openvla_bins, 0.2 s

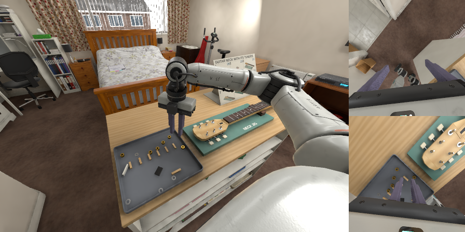R 8 66 518, 0 79 62, 89 27 -36, 26. L -470 176 205, 0 79 62, 17 -61 77, 128. Base. Camera 467, 0 -78 -62

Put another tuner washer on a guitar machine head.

90 135 120 129 114 115 53 128 128 128 128 128 128 255 128 128 128
